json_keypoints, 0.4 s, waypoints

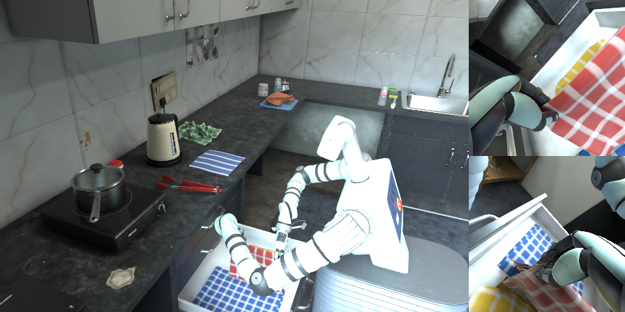R 389 70 586, 0 0 -100, -2 100 0, 1, tips 11 34 103, 18 45 104, 4 49 105. L 580 74 585, 0 0 -100, -2 100 0, 0, tips 14 -34 103, 17 -46 105, 3 -46 104. Base. Camera 121 1130 1597, 37 -81 -45, -90 -43 2
{"right": {"points": [388.9, 69.9, 706.2, 389.7, 59.4, 586.2, 389.2, 80.3, 586.2], "thumb": [11.5, 33.6, 103.1], "index": [18.3, 45.2, 104.1], "middle": [3.5, 48.9, 105.1]}, "left": {"points": [580.8, 74.4, 705.2, 580.2, 84.3, 585.2, 580.6, 64.3, 585.2], "thumb": [13.6, -34.0, 103.2], "index": [17.3, -46.0, 104.5], "middle": [3.2, -46.4, 104.0]}, "base": [0.0, 0.0, 0.000]}

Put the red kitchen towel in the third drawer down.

{"right": {"points": [392.2, -27.5, 642.1, 392.6, -37.9, 522.2, 392.2, -17.9, 522.1], "thumb": [16.8, 59.5, 89.8], "index": [16.5, 30.2, 96.9], "middle": [4.4, 38.1, 100.5]}, "left": {"points": [581.6, -24.0, 646.0, 581.3, -14.2, 526.0, 581.7, -34.2, 526.0], "thumb": [16.5, -59.3, 89.8], "index": [16.5, -28.3, 95.8], "middle": [3.5, -39.3, 100.7]}}
